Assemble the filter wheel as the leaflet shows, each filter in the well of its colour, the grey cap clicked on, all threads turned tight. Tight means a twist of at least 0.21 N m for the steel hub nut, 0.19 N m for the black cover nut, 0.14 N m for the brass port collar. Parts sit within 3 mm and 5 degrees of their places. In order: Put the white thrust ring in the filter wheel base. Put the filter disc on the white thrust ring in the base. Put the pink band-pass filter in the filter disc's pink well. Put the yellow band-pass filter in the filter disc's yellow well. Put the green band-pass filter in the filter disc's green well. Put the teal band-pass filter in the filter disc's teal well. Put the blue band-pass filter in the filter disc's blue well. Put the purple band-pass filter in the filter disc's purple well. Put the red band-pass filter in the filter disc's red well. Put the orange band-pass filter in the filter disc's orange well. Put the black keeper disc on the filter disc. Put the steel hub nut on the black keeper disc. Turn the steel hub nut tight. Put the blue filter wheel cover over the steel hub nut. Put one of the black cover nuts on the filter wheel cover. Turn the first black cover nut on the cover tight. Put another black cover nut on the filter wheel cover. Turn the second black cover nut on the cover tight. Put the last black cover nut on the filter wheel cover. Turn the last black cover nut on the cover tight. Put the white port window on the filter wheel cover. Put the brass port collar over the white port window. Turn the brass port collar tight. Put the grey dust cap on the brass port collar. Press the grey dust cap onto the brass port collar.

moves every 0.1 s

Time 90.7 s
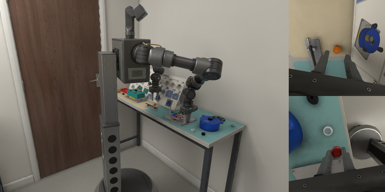C518 R577649557501600500420500440023e594544510 L527650676500600500593500537039e511547725

R502466532499485500500
R503473544499485501500
R504474550500484501500
R504475550500485500500
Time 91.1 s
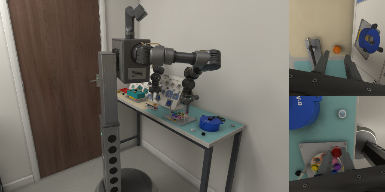C518 R578637573500600499434500425023e596535525 L527650676500600500593500537039e511547725

R502480543500486500500
R502494534500488500500
R502510525501490500500
R502531515501489500500e497519518
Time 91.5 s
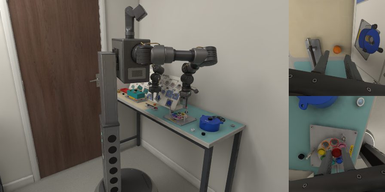C518 R578633587500600499447499415023e596533538 L527650676500600500593500537039e511547725

R501544508500487500500
R500543504500489500500
R500532502500494500500
R500517500
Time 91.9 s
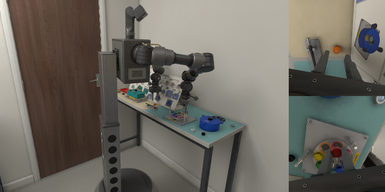C518 R579649589500600499459499409023e594543543 L527650676500600500593500537039e511547725

hold
hold
hold
R500500500
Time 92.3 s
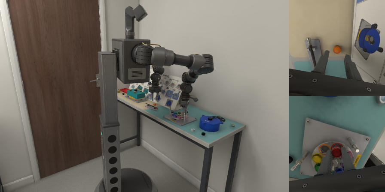C518 R579650589500600499460499409023e594544543 L527650676500600500593500537039e511547725

R500503500
R499507499501499500500
R498509498
R499510499
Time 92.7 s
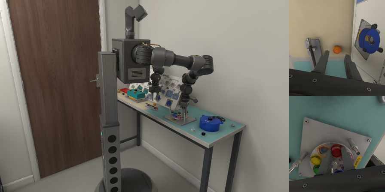C518 R578653589500600500460500408023e594546542 L527650676500600500593500537039e511547725

R499508500
hold
R500501500
hold
hold
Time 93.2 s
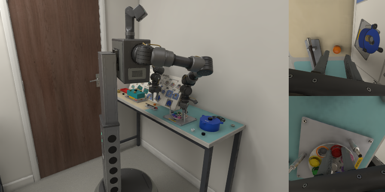C518 R578654589500600500460500408023e593548542 L527650676500600500593500537039e511547725

L500506499
L500514499
L500521499
L500522500
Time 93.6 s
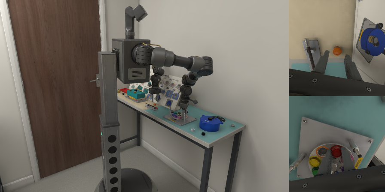C518 R578654589500600500460500408023e593548542 L527655676499600500593501537039e511550724

L500520500
L500516500
L499509500
L500503500
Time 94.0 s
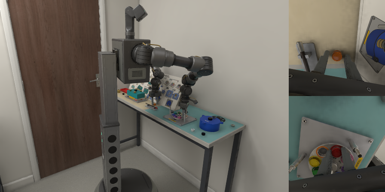C518 R578654589500600500460500408023e593548542 L527661676500600500593500537039e510555723

hold
L500500500500500500478
hold
hold
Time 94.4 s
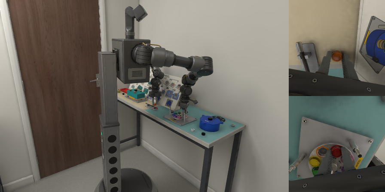C518 R578654589500600500460500408023e593548542 L527661676500600500593500537025e510555723

hold
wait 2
R500500500500500499510
R500500500500500499505 L499500500500500500490
hold
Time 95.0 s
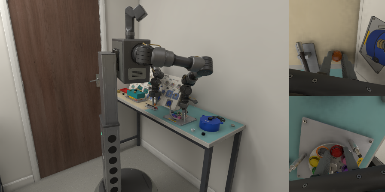C518 R578654589501600500460500408033e593548543 L527661676500600500593500537024e510555723

hold
hold
hold
R500494499 L501495499
R500484499 L502486498e504489500
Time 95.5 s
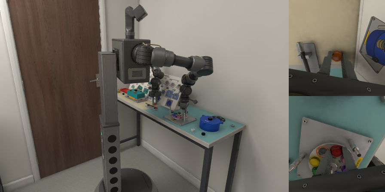C518 R578653589501600500460500408028e593547543 L527660676500600500593500537024e510555723

R502469498 L507479490500501500500e513484495
R504456495500501501500 L515477477500502500500
R510453488500501501515 L524480464500503500500
R517463481 L531485455500503500500
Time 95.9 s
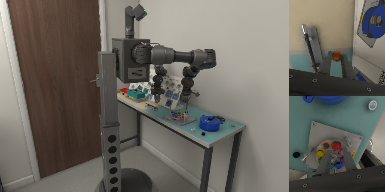C518 R581637586500600500460500409029e595536538 L533652667500600500594500534024e518550718

R525478472500500500500e504477469 L534489450500503500500
R532492464e502486463 L534491450500503500500
R536500459e501492459 L534491451
R538504456 L534491451500503499500
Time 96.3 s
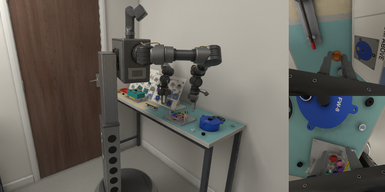C518 R593634572500600500460500408043e597530524 L547649648500600500595501531024e534549702

R539504456500501500500 L533491450500503500500e531494449
R540504455 L534491450500503500500e527494450
R540504456e495504464 L534490450500503500500e524493448
R540504455e493508465 L533491451500503499500e520494449
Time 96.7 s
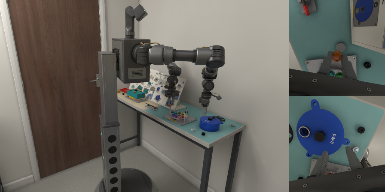C518 R609636555500600500459500409043e595530509 L560645628499600500596501527024e545547682

R539504456 L533491451500503499500
R539504456 L533491451500503499500
R533504462 L534491451500503500500
R526503471500501500500 L534492451499503500500
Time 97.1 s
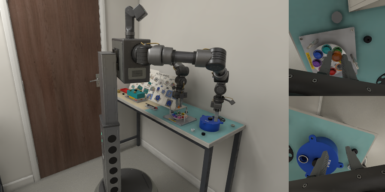C518 R623637540500600500459500409043e593532500 L574642609499600500597501523024e551545661

R516501483 L530498456499503500500
R507500492 L524509464
L516519476500502499500
L509523488
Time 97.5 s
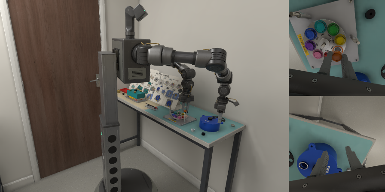C518 R626638536500600500458500409043e593533499 L583646596499600500598501520024e552548642

L504520497
hold
hold
R500500500 L499500501
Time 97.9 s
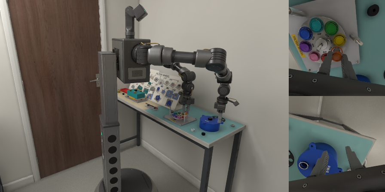C518 R626638536500600500458500409043e593532499 L583650596500600500598500520024e551551639

hold
L499501500
L499506500
L499511501
L500513501
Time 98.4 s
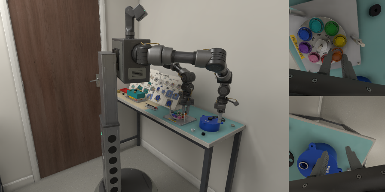C518 R626638536500600500458500409043e593533499 L583652596500600500598500520024e550553639

L500510500
L500506500
hold
hold
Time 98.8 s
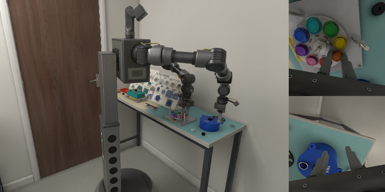C518 R626638536500600500458500409043e593533499 L583655596500600500598500520024e550555638

hold
L500500500500500500510
L500500500500500500505
hold
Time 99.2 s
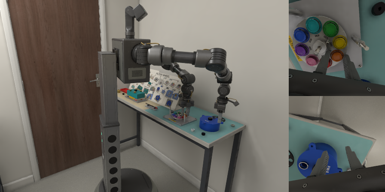C518 R626638536500600500458500409043e593533499 L583655596500600500598500520029e550555638

hold
L499494501500499500500
L499484501e504486506
L496471504500496500500
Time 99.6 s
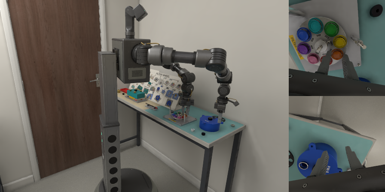C518 R627638536500600500458500409043e593532499 L583651596500600500598500521029e550553639

L491461508500493500500
L481463516500490500510
L471475525500489501500
L462487533500488501500
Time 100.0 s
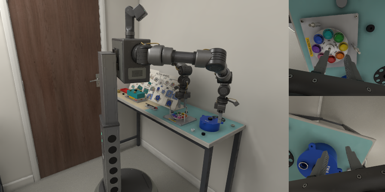C518 R626638536500600500458500409043e593533499 L574639603500600500594500534039e552545651

L458493538500488500500e497492548
L455496540500488500500e495488547
L453496540500488501500e492492546
L452497540500487501500e489497546
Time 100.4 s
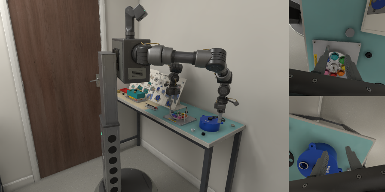C518 R626638536500600500458500409043e593533499 L557637618501600500587499549039e550542670

L453497539500487501500e490489539
L456501539500488501500e490489533
L461505534500489501500e488501530
L470512526500491501500e488512524
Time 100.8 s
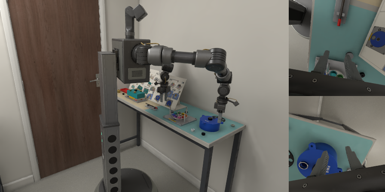C518 R626638536500600500458500409043e593533499 L541637632500600500578500562039e545540684

L481518515500493501500
L491518507500495501500
L497511502
hold
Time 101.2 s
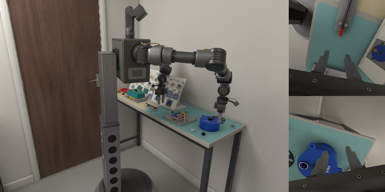C518 R627638536500600500458500409043e593532499 L537643635500600500575500567039e543546689

hold
hold
B501500501
B505500510
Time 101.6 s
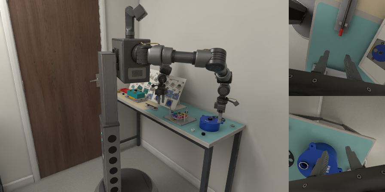C518 R627638537500600500458500409043e593532499 L537643635500600500575500567039e543546689

B512500527
R502500502 L501500502 B520501545
R503501505 B526501558
B529502564
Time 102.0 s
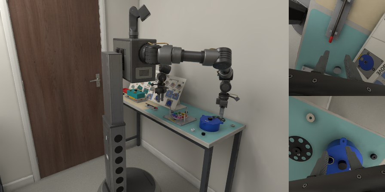C518 R639638563500600501471501404043e608532517 L537643648500600500565500576039e537546700

B529502564
R498499501500499500500 B526501556
R497498497 B520501543
B512500526
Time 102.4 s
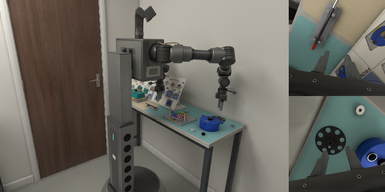C518 R649638595500600500487500401043e627533546 L536643663500600499553501585039e526546715

L499499497
R499499496
hold
hold
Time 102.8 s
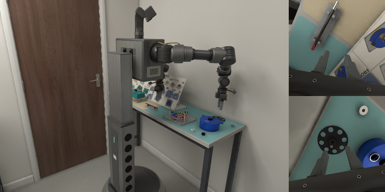C518 R649638594500600500487500401043e628532549 L535643663500600500552500585039e525546716

R500500501500501500500
hold
hold
hold
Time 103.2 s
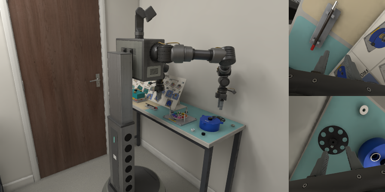C518 R649638595500600500486500401043e628533549 L535643663500600500552501585039e525546716

hold
R499507504
R499514509500499500500
R499521512
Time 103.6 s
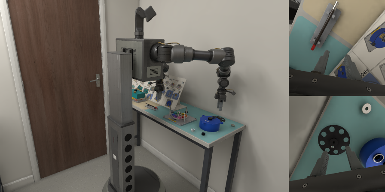C518 R649641597500600500487500401043e628534551 L535643663500600500552500585039e525546716

R500524511500499500500
R500523507
R500520502
R500512500
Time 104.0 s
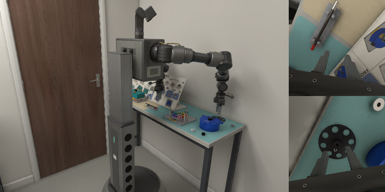C518 R649650599500600500488500401043e627541556 L535643663500600500552500585039e525546716

hold
hold
R499500500
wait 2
R500507499
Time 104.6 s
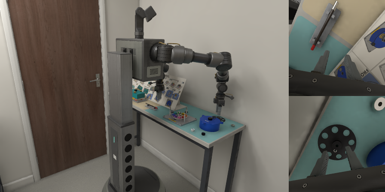C518 R649650599500600500488500401043e627542556 L535643663500600500552500585039e525546716

R500514499499500500500
R500521500
R500522501
R500520500
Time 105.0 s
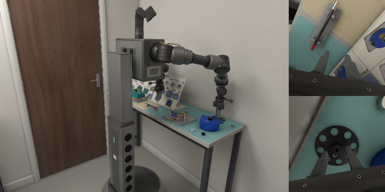C518 R649658599500600499488499401043e626547559 L535643663500600500552500585039e525546716

R500515499
R500509500
hold
hold
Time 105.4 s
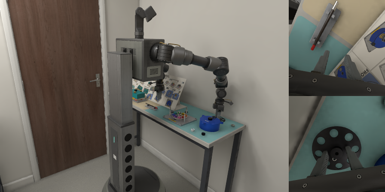C518 R649662599500600499488499401043e625550560 L535643663500600500552500585039e525546716

R500499500500500500478
hold
hold
hold
hold
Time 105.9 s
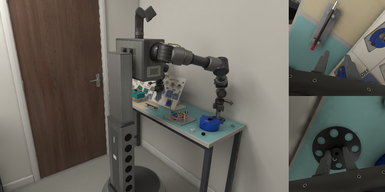C518 R649661599500600499488499401029e625550560 L535643663500600500552500585039e525546716

hold
hold
R500500500500500500490
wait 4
R500490500500502500500
R499478500500505500500
R497465500500511499500
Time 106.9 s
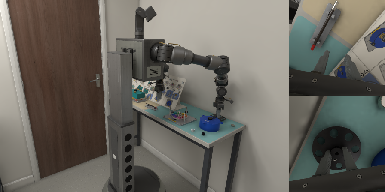C518 R649656599500600499483499401029e626548558 L535643663500600500552500585039e525546716

R493458500500516500500e506471485
R486457500500520500500
R478460501500521500500
R467472501500522500500
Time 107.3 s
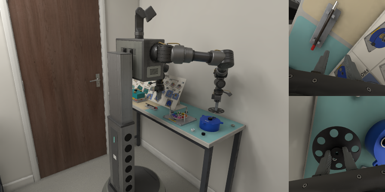C518 R643641599501600500458500409029e628537551 L535643663500600500552500585039e525546716

R460483500500522501500
R454492500500522501500
R453495500500521500500
R453496501500521500500
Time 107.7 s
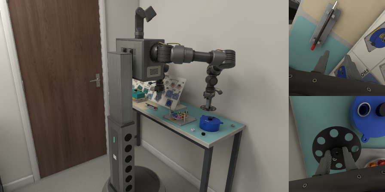C518 R626637599501600500434500425029e628537547 L535643663500600500552500585039e525546716

R452495500500521500500e500501503
R453495501500521501500
R453495500500522501500
R453496500500522501500
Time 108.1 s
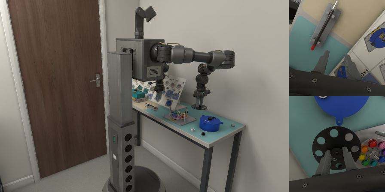C518 R607635599500600500415500447029e628538548 L535643663500600500552500585039e525546716

R452496500499522500500
R453496501500521500500
R453496501500522500500e498500531
R453496500500522500500e496495539
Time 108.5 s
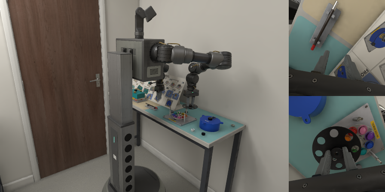C518 R589634599501600500404501473029e627540557 L535643663500600500552500585039e525546716

R454498500499522500500e494497545
R459507500500521501500e490511538
R466517500500519501500
R479523499500514500500
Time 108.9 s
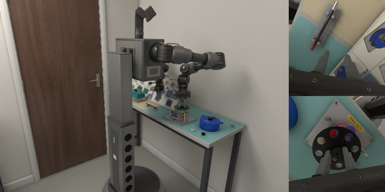C518 R574638598500600500400500500029e624543572 L535643663500600500552500585039e525546716

R491523499500508500500
R498515500
R500506500
hold
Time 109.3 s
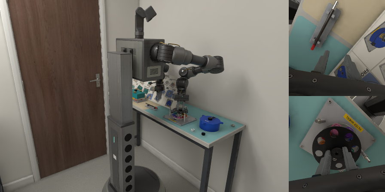C518 R573643598500600500400500504029e622550574 L535643663500600500552500585039e525546716

hold
hold
hold
R498500500500501500500
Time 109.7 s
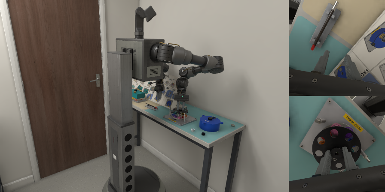C518 R573643598500600500400500504029e622550573 L535643663500600500552500585039e525546716

R496501499500502500500
R496503499
R498505500
R499506500
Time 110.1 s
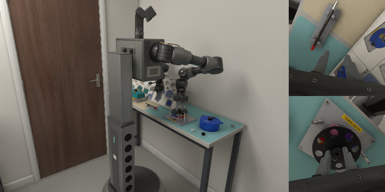C518 R572644598500600500400500506029e622551574 L535643663500600500552500585039e525546716

R500506500
R500506500
R500506500
R500506500
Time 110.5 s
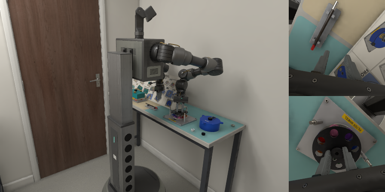C518 R572647598500600500400500506029e622553574 L535643663500600500552500585039e525546716

R500506500
R500506500
R500506500
R500505500
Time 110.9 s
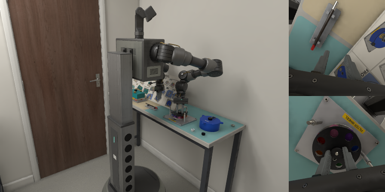C518 R572649598500600500400500506029e621555573 L535643663500600500552500585039e525546716

R499506500
R499506500
R500506500
hold
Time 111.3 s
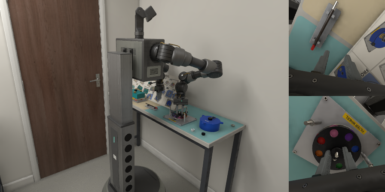C518 R572651598500600500400500506029e621557572 L535643663500600500552500585039e525546716

R500499500
hold
hold
hold
hold
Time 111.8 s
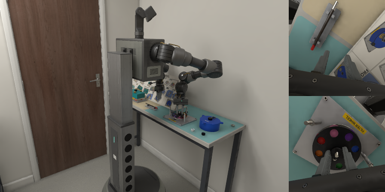C518 R572651598500600500400500506029e621557572 L535643663500600500552500585039e525546716

hold
R499500500500500500510
R500499500500500500505
R501490500
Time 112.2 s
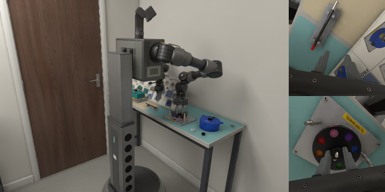C518 R572651598500600500400500506030e621557572 L535643663500600500552500585039e525546716

R504479499
R514473495
R526475490500500500508
R541483485
